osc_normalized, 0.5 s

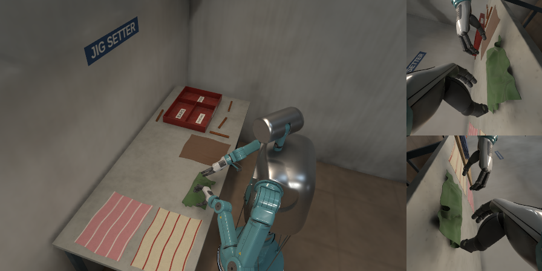R 403 -90 70, 65 1 -76, 38 86 33, 59, tips 15 10 124, 21 84 125, 4 84 125. L 400 103 70, 64 1 -77, -41 85 -33, 60, tips 15 -10 124, 21 -84 126, 4 -84 126. Base. Camera 168 943 1292, 20 -73 -66, -95 -31 6

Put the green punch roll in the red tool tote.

[0.117, -0.010, 0.003, 0.219, 0.301, -0.367, -0.35, -0.003, -0.018, 0.000, 0.000, 0.015, 0.000, 0.000, 0.015, 0.000, 0.133, 0.015, 0.003, -0.223, 0.283, 0.363, -0.38, 0.000, 0.019, 0.000, 0.000, -0.008, 0.000, 0.000, -0.018, 0.000, 0.000, 0.000, 0.000]
